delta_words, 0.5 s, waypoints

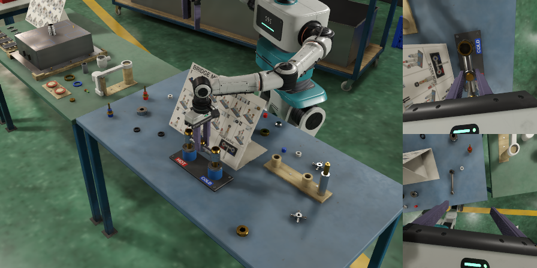R -51 829 1964, 0 100 0, -42 0 91, 128. L 0 1052 1308, 0 100 0, -74 0 -68, 34. Base. Camera 1168, 0 61 79, 100 0 0

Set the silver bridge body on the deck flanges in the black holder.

R away 1 L down 29 tipaway 0 close 12 B500500500
